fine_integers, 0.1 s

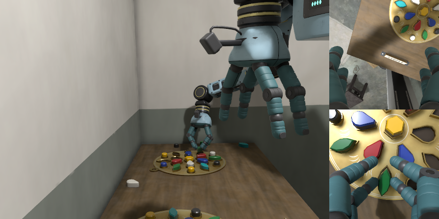R 205 -527 45, 28 33 -90, 76 -65 0, 16, tips 19 -16 131, 19 16 131, -19 16 131, -19 -16 131. L 431 136 289, 0 0 -100, 0 -100 0, 112, tips 19 66 131, 19 -66 131, -19 -66 131, -19 66 131. Base. Camera 702 488 374, -33 -93 -15, -94 33 -4
20507,-52689,4470,-26281,-12191,-5912,1582,1857,-1616,13114,1857,1586,13124,-1857,1642,13095,-1857,-1635,13120,43113,13618,28950,31414,-7,-40,11170,1858,6610,13104,1857,-6611,13103,-1857,-6610,13103,-1857,6614,13101,0,0,0

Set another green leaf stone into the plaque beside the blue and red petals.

20480,-52677,3393,-26293,-12181,-5901,1613,1857,-1612,13067,1857,1556,13097,-1857,841,12893,-1857,-838,12898,43109,13615,28946,31412,-6,-28,11170,1858,6610,13104,1857,-6611,13103,-1857,-6610,13103,-1857,6615,13101,2,8,1
